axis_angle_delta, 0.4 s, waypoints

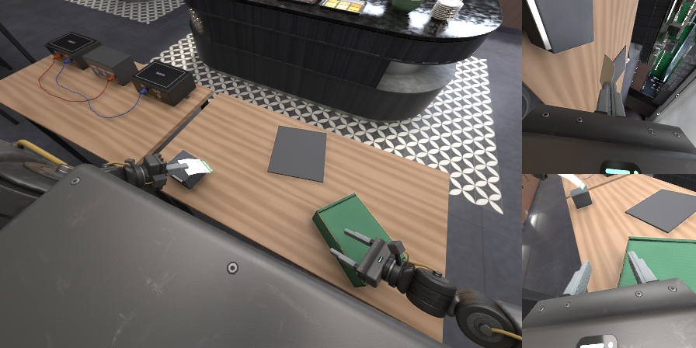R 344 -119 139, 27 84 -47, 96 -29 2, 66. L 338 429 183, 79 -35 -51, 46 -21 86, 0. Base. Head 26 58. Camera 112 31 748, 47 23 -85, 44 -90 0

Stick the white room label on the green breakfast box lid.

right position: -3.1 -14.4 -0.3; rotation: 0.02 0.07 -1.00 17.0
left position: 2.4 -14.7 1.7; rotation: 0.01 -0.01 -1.00 25.3
base: 0.0 0.0 0.0
